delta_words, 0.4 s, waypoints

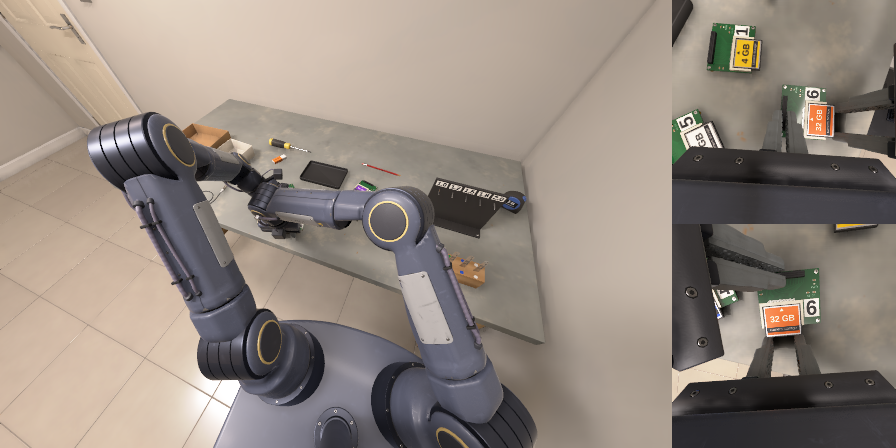R -156 606 408, 2 97 25, 100 -1 -5, 26. L -158 595 486, 54 84 -2, -5 1 -100, 5. Camera 621, 0 80 59, 100 0 0

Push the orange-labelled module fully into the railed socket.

R right 2 up 1 near 2 tipaway 1 L right 2 down 1 away 1 tipnear 1 open 13
